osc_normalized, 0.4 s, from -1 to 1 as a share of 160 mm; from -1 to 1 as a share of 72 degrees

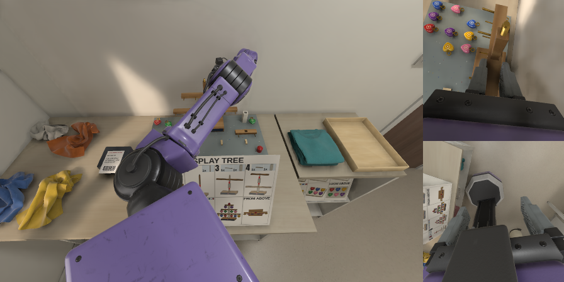R 385 -177 391, 0 0 -100, 0 -100 0, 94. L 456 637 231, -62 34 -71, 50 87 -1, 25. Base. Head 57 52. Camera 91 64 709, 34 52 -78, 84 -54 0

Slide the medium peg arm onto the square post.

[0.000, 0.000, 0.000, 0.000, 0.000, 0.000, -1.00, 0.001, 0.002, -0.052, 0.000, 0.000, 0.000, 1.00, 0.000, 0.000, 0.000, 0.000, 0.000]
